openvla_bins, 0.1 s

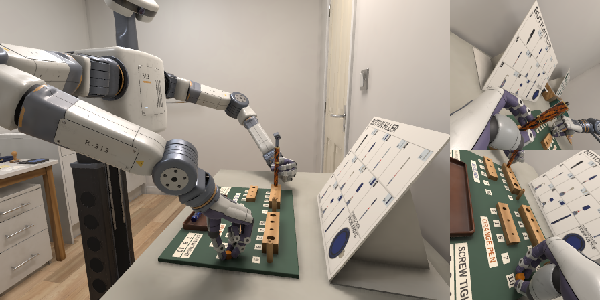R 8 203 523, 3 98 18, 85 -12 52, 7, tips 15 33 125, 24 55 126, 6 55 125, -9 40 60, -21 40 55. L 177 68 870, -58 16 -80, -81 -16 56, 9, tips 16 -34 125, 24 -57 126, 7 -58 125, -10 -43 56, -22 -41 51. Base. Camera 1121, -3 -98 -18

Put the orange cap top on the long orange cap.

128 128 128 128 128 128 31 128 126 128 128 130 128 128 130 128 128 128 128 128 128 128 128 128 128 128 128 128 0 128 128 128 128 128 128 128 128 128 128 128 128 128 128 128 128 128 128
